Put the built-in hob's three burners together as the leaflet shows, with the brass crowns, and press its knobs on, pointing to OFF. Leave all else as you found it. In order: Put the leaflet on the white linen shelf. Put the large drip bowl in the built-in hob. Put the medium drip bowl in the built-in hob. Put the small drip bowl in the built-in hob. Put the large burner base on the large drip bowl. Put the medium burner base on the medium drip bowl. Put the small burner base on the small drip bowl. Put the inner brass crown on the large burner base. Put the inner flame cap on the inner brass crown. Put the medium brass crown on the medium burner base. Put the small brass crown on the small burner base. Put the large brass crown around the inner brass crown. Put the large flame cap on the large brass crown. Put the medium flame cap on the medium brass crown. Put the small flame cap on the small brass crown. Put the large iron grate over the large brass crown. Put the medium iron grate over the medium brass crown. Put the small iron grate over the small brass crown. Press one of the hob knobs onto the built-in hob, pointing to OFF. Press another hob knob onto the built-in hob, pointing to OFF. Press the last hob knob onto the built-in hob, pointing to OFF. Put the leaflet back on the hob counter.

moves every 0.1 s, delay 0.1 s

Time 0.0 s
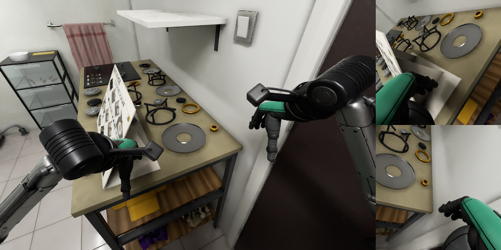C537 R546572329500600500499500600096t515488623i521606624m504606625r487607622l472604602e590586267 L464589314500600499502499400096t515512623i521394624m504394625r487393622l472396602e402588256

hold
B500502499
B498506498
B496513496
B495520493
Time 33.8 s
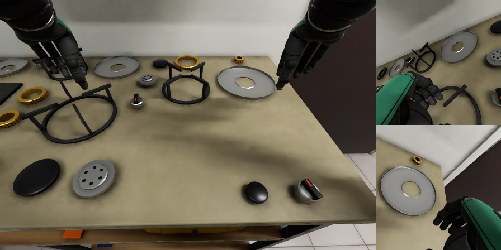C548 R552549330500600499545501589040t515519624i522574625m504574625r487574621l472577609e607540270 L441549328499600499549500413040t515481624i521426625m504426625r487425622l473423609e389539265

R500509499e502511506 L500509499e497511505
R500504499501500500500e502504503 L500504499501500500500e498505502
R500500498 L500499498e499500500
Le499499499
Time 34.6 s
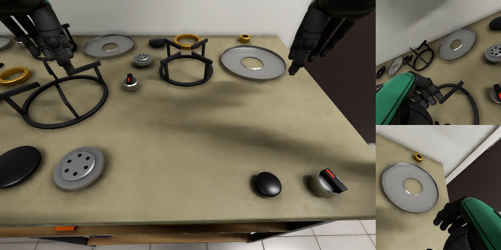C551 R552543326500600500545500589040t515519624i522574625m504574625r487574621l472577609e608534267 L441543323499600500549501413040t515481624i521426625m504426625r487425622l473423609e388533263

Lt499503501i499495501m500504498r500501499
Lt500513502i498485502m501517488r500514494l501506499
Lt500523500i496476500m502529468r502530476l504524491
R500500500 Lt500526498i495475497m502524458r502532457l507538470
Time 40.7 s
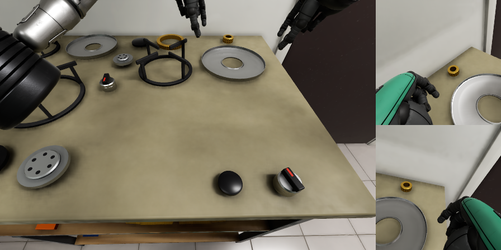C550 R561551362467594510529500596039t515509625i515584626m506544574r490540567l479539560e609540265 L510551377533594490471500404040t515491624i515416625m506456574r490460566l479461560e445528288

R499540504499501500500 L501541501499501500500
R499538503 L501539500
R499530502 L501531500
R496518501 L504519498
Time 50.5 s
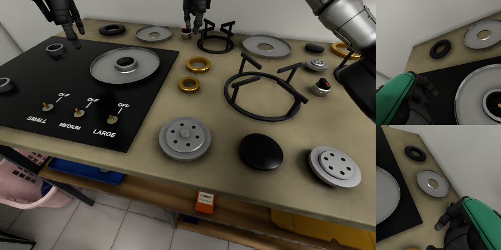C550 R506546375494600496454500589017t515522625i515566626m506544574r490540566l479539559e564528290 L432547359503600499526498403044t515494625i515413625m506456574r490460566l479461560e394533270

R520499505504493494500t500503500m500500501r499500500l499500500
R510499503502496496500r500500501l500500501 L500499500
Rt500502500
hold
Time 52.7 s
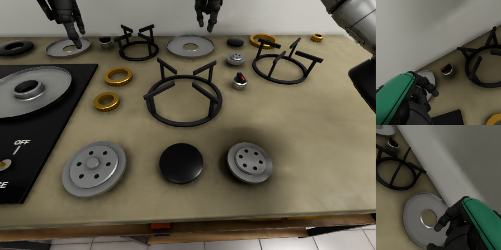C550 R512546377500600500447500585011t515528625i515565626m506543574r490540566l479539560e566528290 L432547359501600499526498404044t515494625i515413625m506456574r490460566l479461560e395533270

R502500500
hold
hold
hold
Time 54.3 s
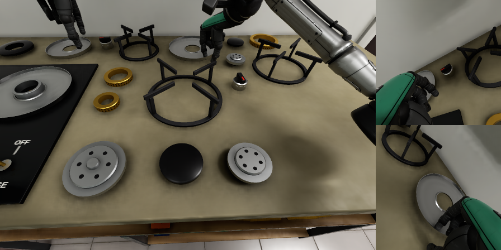C550 R518567371501600501448499585013t515528625i515569626m506544575r490540566l479539560e579543285 L432547359501600499526498404044t515494625i515413625m506456574r490460566l479461560e395533270

R507502489
Ri501494499
hold
Ri501495499
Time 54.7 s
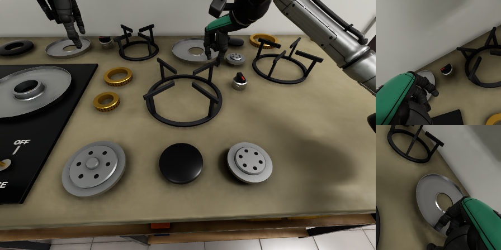C550 R519567369501600501448500585012t515528625i515566625m506543574r490540566l479539560e582543284 L432546359501600499526498404044t515494625i515413625m506456574r490460566l479461560e395533270

Ri500496499
R500495500
R498486502
R498471503i500499500
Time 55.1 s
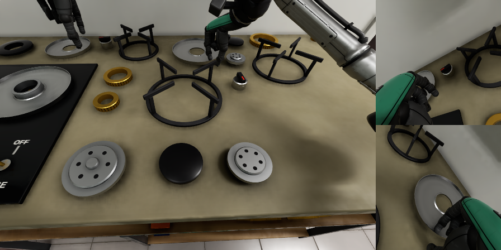C551 R519564369501600500448500585010t515528625i515562625m506543574r490540566l479539560e581542285 L432546359501600499526498404044t515494625i515413625m506456574r490460566l479461560e395533270

R499459501i500502501
R499458500i500503501
R500466499
R500479499
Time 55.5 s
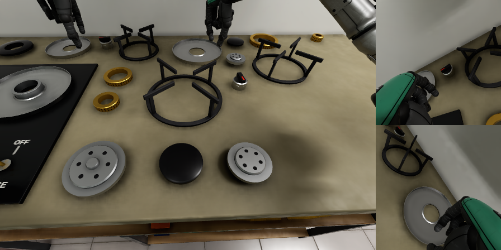C550 R519549370501600500448500585011t515528625i516565625m506543575r490540566l479539560e577534287 L432546359501600499526499404044t515494625i515413625m506456574r490460566l479461560e395533270

R500491500
hold
hold
R500499500 L502499500i500501500
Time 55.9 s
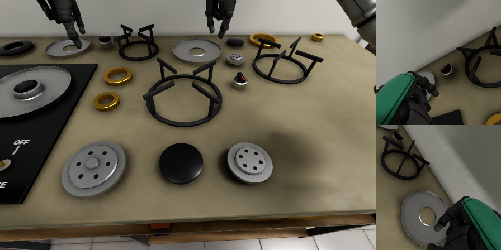C551 R519547370501600500448500585011t515528625i516565626m506544575r490540566l479539560e577533287 L432546359501600499526498404044t515494625i515413625m506456574r490460566l479461560e395533270

R503499505499503502500t500495500i499506500 L511499504501501498500i500502500
R507499511498506505500t500489500i499511500 L523500510501502496500t500499500m500500499r500500499l500500499
R510500517496510508500t500484500i500516500 L535500516501502494500i500502500m500501500r500500501l501500500
R512500521495513509500t500486500i500514500 L545500520502503492500i500502500m500500499r500499500
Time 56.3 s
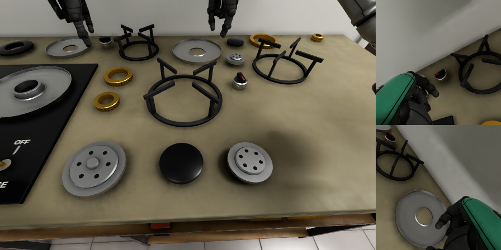C550 R521547374494600497455500589026t515518625i515576626m506544575r490540566l479539560e575532288 L441546363506600500524498403042t515493625i515415625m506456574r490460566l479461559e400533274

R514498524496514510500 L549500521503504491500r500500499l500500499
R514498524497514511500 L550500521503504491500t500501500m500499500r499500500l500501500e529498517
R514499523497514511500 L550499522503503491500t500499500i500502500r500500499l500500499
R513499522498513511500 L551499522503503491500i500499500m500500501r500500501l500500501
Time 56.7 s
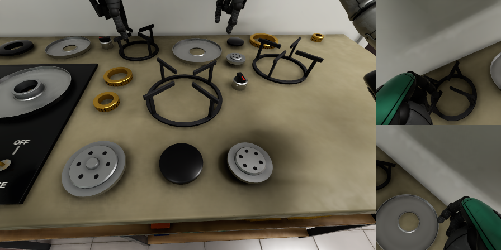C550 R526547384478597494475500597039t515510625i515584626m506544575r490540566l479539560e570529289 L463546372520598502519498402042t515493625i515416625m506456574r490460566l479461559e413533282

R511499518499511509500 L550500522502503491500t500499500i500501500
R508499512499508506500 L547500521502503491500t500498500i500499500
R505499506500504503500 L538499517502503492500
L527499512502502494500
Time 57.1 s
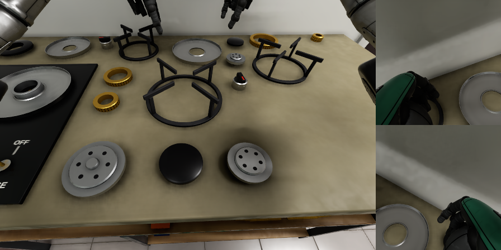C551 R530546389467594495487500599039t515509625i515584626m506544575r490540566l479539560e567527289 L483547381532595503514498401040t515491625i515416625m506456574r490460566l478461560e429531287

L513499506
hold
L500500500
hold
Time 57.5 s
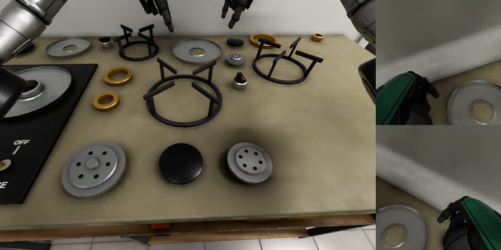C550 R530546390467594496487500599039t515509625i515584626m506544575r490540566l479539560e568528289 L487547383534594503513499401040t515491625i515416625m506456574r490460566l478461560e432531287

R500500500
L500499499
R499505500 L499504500
R499514501 L499514501
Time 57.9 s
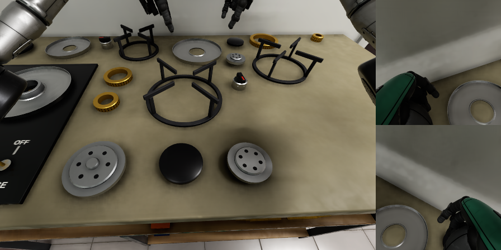C550 R530548390467594496486500599039t515509625i515584626m506544575r490540566l479539560e568528290 L487548383534594504513499401040t515491625i515416625m506456574r490460566l478461560e432532288

R500527503499501500500 L499526502
R501537504 L499536503e495516499
R500539503 L499539503500500501500e495516498
R500535501 L499535501e496515498
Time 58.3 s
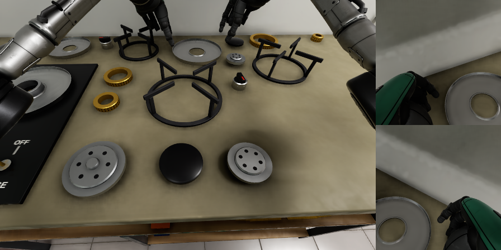C551 R530561391467594495487501599039t515509625i515584626m506544575r490540566l479539560e568535289 L486561384534594503513499401040t515491625i515416625m506456574r490460566l478461560e430538287

R498525500 L502525500
R495514499 L505515500
R491506498 L509507500
R488504498 L512505501
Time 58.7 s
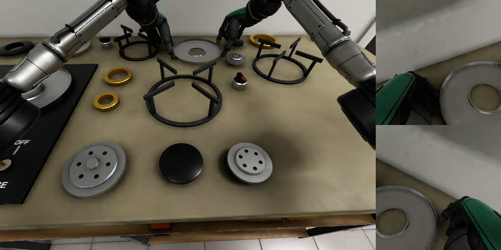C550 R528569391468595496487500599039t512510624i514585625m506544575r490540566l479539560e569540289 L488568385534594504513499401039t512490624i514415625m506456574r490460566l478461560e431541287

R489504499 L512506502t503500500
R490505500t505499500 L510506501t504500500
R492505500t507499500 Lt506499501
Rt509499500i503498500 L508506500t507498501m500500499r500500499
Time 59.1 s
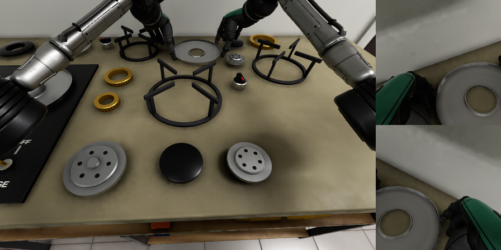C550 R527568391468595496488501599041t510509624i512586625m506544575r490540566l479539560e568539290 L489568385533594503514498401042t508491623i513413625m506456574r490460566l478461560e433540288

Rt507501500i503498500 Ll501500499
Rt506502501m500500499r500500499l500500499e503498500 Lm500500498
R492504500t505502501m500500498e505493500 Lr500500499
Rr500500498e506491500
R492505499l500500499e506491500
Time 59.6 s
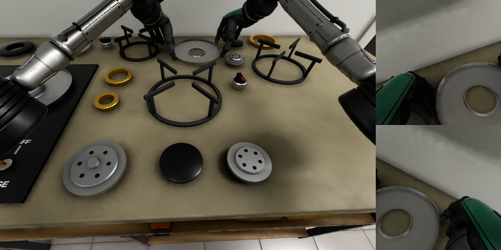C550 R527568391468595496488500599041t510509624i513587625m506544573r490540565l479539559e570536290 L489568385533594503514498401042t508491623i512413625m506456573r490460565l479461559e433540288

Re506491500
Re505492500
Re504491500
R492506500499499502500e501491500
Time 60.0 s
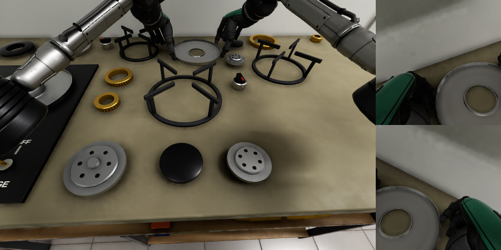C550 R527568391468595496488500599041t510509624i513587625m506544573r490540564l478539558e572531289 L489568385533594503514498401042t508491623i512413625m506456572r490460565l479461559e433540288

Re500495500
hold
hold
R492503499 L508503501
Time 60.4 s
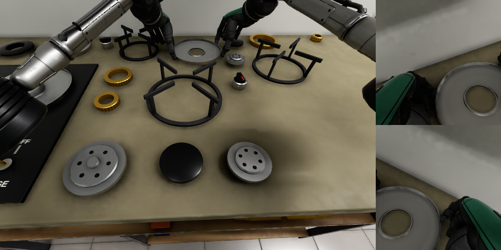C550 R527568391467594495488501599041t509509624i513587625m506544573r490540564l478539558e572529289 L489568385533594503514498401042t508491623i512412625m506456572r490460565l479461559e433540288

R492500499 L507500501
R492495499 L507496500501501499500
R492489499 L507489499
R492476497 L507476498
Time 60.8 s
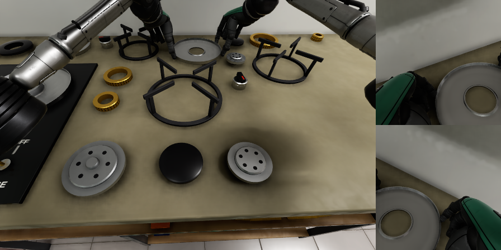C551 R527567390468594495489501599042t509509624i513588625m506544573r490540564l478539558e572528288 L489567384533594503514498401043t508493624i512412625m506456572r490460565l479461559e433539287

R492464495 L506464496
R489459491501498500500 L503458492
R483461487500497500500 L498460488500500499500
R473472481500496501500 L488472480500499499500e476494495
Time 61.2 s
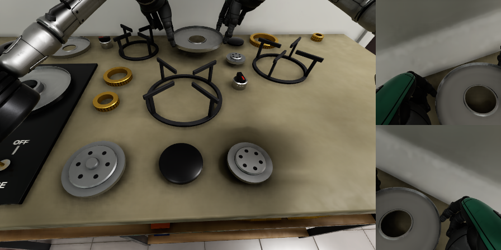C551 R525551388468595495488501599042t509509624i512588624m506544573r490540564l478539558e572522288 L488551382533594504514499401043t508493624i512412625m506456572r490460565l479461559e432533287

R463485476500496501500 L478485473500498499500
R458494472500495501500 L472494469500498499500
R457497472499495501500e503496498 L471498468500498499500
R457499472499495501500 L472499469500498499500
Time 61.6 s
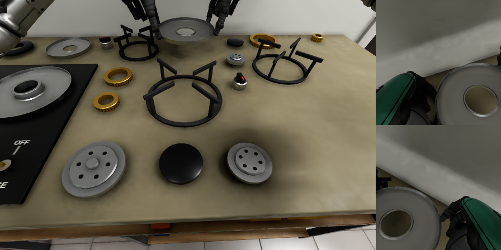C550 R513548380468595495484500599042t509508624i512588624m506544573r490540564l478539558e576520287 L476548372533594506518499402043t508493624i512412625m506456572r490460565l479461559e414537282

R458498471500495500500 L472498469499498499500
R458498471500495501500 L472498468499498499500
R457498471499495501500 L472499469500498499500
R457499471499495501500 L471499469500498499500
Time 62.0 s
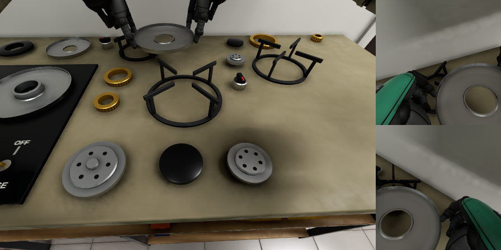C550 R498548370468595493479500598042t509508624i512588624m506544573r490540564l478539558e574520287 L462548360533594507524499403043t508493624i512412625m506456572r490460565l479461559e399541273

R457498471500495501500e489494502 L471499469499498499500e469500473
R458498470500495501500 L471498469499498499500
R458498470500495501500 L471499469500498500500
R458498471499495501500 L471499469500498500500
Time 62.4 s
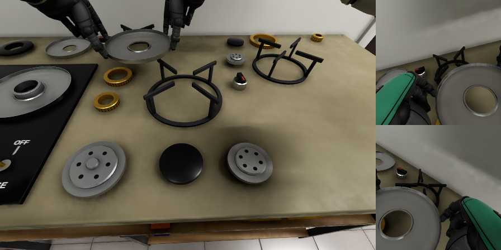C550 R483548359469595491474501596042t509508624i512588624m506544573r490540564l478539558e570518288 L447547347533594509529499404043t508493624i512412625m506456572r490460565l479461559e386541259

R459498472499496501500 L472499470500498499500
R463498474500496501500 L476498474500499499500
R470498478e486494501 L483498480
R481498486500497501500 L493499489499500500500
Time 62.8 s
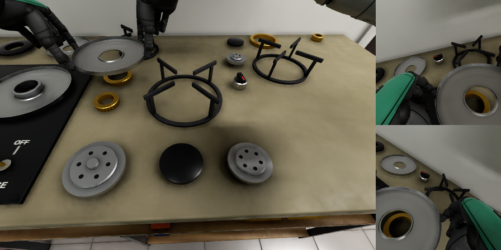C550 R469548350469594489469501595042t508508624i512588624m506544573r490540564l478539558e565517289 L434547335532594510533500405043t508493624i512412625m506456572r490460565l479461559e377538245

L501499496
L505500499500501499500
hold
L505498500
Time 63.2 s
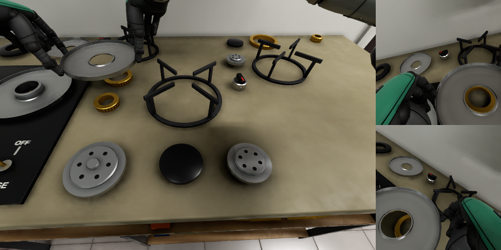C550 R467548348469594489468501595042t508508624i512588624m506544573r490540564l478539558e564516289 L432548334532594510534499406043t508493624i512411625m506456572r490460565l479461559e376538244

hold
B500504500
B500511500
B500520500
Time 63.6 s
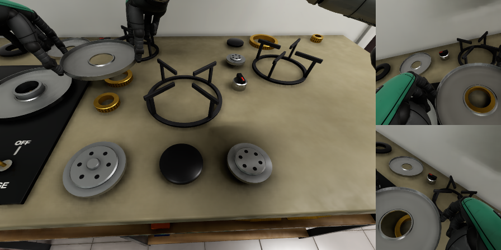C550 R467548348469594489468501595042t508508624i512588624m506544573r490540564l478539558e562516289 L432548334531594510534499406043t508493624i512411625m506456572r490460565l479461559e375538244

R491499495500499500500 B500528500
B500536500
B500542500
R493498496 B500548500
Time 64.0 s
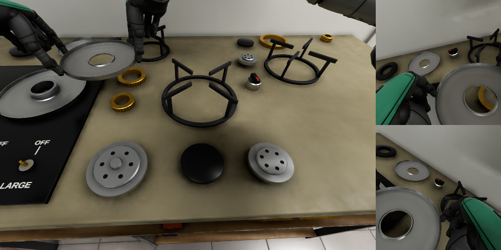C550 R467548348469594489469501595042t508508624i512588624m506544573r490540564l478539558e561516289 L432548334532594510533499406043t508493624i512411625m506456572r490460565l479461559e374538244

B500553500
B501558500
B501562500
B500564501
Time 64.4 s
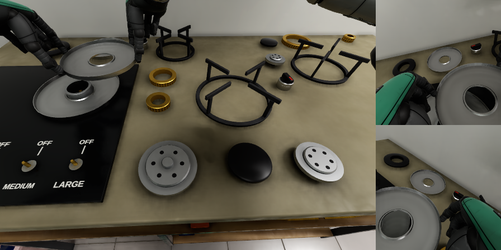C550 R467548348469594489469501595042t508508624i512588624m506544573r490540564l478539558e560516289 L432548334532594510534499406043t508493624i512411625m506456572r490460565l479461559e373538244

B500565501
B500566500
B500566500
B500564500
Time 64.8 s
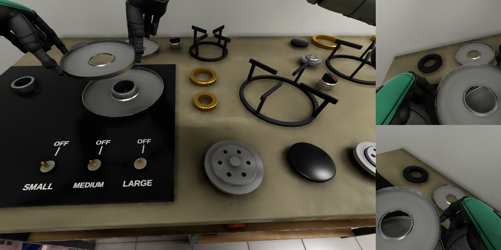C550 R467548348469595489469501595042t508508624i512588624m506544573r490540564l478539558e560516289 L432548334532594510534499406043t508493624i512411625m506456572r490460565l479461559e373538244

B500561501
B500557500
B500552500
B501547500
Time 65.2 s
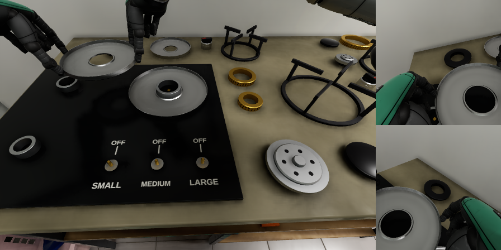C550 R467548348469595489469501595042t508508624i512588624m506544573r490540564l478539558e562516289 L432548334532594510534499406043t508493624i512411625m506456572r490460565l479461559e374538244

B501541501
B500534500
B500526500
B500518500
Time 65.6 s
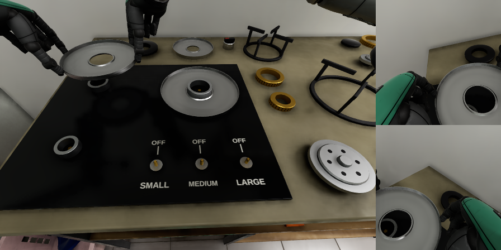C550 R467549348470595489469501595042t508508624i512588624m506544573r490540564l478539558e563516289 L432548334532594510534498406043t508493624i512411625m506456572r490460565l479461559e376538244

B500510500
hold
hold
hold
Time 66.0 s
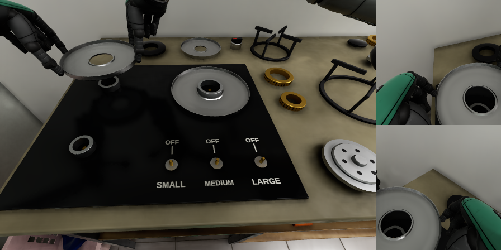C550 R467548348469595489469501595042t508508624i512588624m506544573r490540564l478539558e564516289 L432548334532594510534499406043t508493624i512411625m506456572r490460565l479461559e377538244

hold
hold
hold
hold
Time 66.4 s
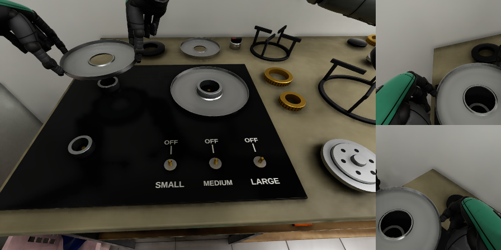C550 R467548348469595489469501595042t508508624i512588624m506544573r490540564l478539558e564516289 L432548334532594510534499406043t508493624i512411625m506456572r490460565l479461559e377538244

R494507494 L505507497
R493517491 L504517495
R492525490 L503526495
R492527491 L503528496
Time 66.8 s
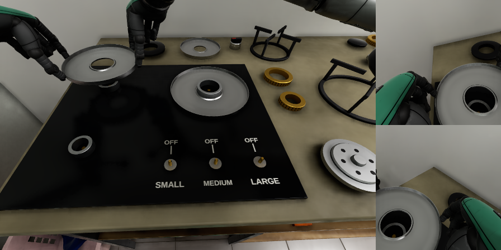C550 R466555347469595489469501595042t508508624i512588624m506544573r490540564l478539558e565519289 L431555332532594510534499406043t508493624i512411625m506456572r490460565l479461559e375539240

R493524493 L504524497
R494517495 L505518498
R495513496 L506514500
R495511496e499502500 L506512500
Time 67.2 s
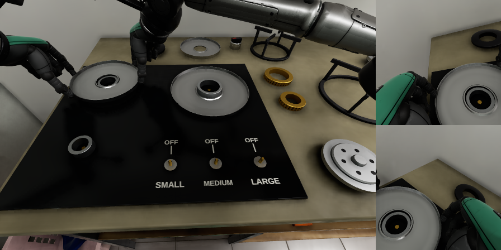C550 R466563346469595489468501595042t508508624i512588625m506544573r490540564l478539558e566524290 L431563331532594510533499406043t508492624i512411625m506456572r490460565l479461559e374539236

R494506496
L505501500
hold
R494500496
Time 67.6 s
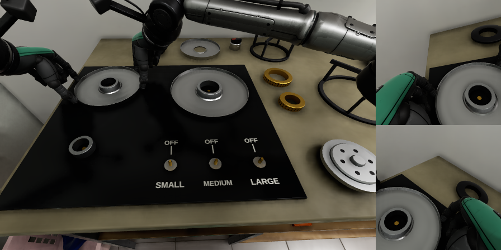C550 R466566346469595489468501595043t508508624i512588624m506544573r490540564l478539558e566524290 L431566332532594510534499406043t508493624i512411625m506456572r490460565l479461559e374540236

R495500496i503497501 L504499500l500500499
R502500499t507502501i503498501 L498499498t507499501i503503501
R509497501t507499501i503499501m500500501r500500501l501500501 L492497495t506501501i503501501m500500501r500500501l500500501
R510485502t505497500i502500500m500500502r500500502 L490488495t505503500i502499500m500500502
R508471502t502498500i500497500 L492475496
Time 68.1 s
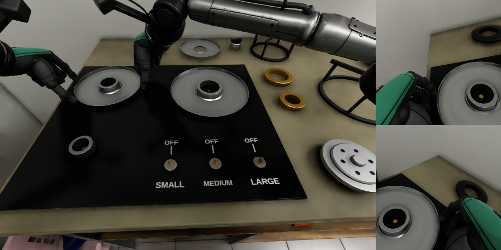C550 R469565346469594488468501595042t514508625i515587625m506543573r490540565l479539559e568523289 L429565330533594510533498405043t514493625i515413625m506456573r490460565l479461559e373538233

R508458503500503501500i500492500 L497462497499501502500
R510454505499507502500i500487500e501477497 L502455497499501505500
R515468509499512503500i500488500e506483496 L507466496497502509500
R520487513500516504500i500488500e512494496 L510483494495503514500
